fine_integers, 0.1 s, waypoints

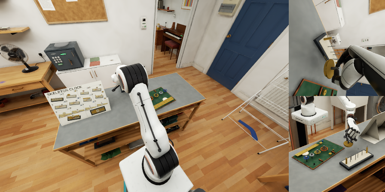R 751 -192 118, -13 -60 -79, 98 -20 -1, 0, tips 24 51 154, 26 79 156, 9 64 89, -14 60 80, -31 60 73. Camera 12 114 783, 60 -36 -72, -52 -86 0
75138,-19232,11820,20392,16783,-7129,0,2430,5133,15391,2590,7944,15643,914,6381,8878,-1402,6035,7954,-3109,5953,7257

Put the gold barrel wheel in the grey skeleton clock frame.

80059,-18534,12704,20595,16509,-7069,0,2514,5538,15220,2670,7528,15428,915,6323,8910,-1420,6069,7901,-3056,5948,7266
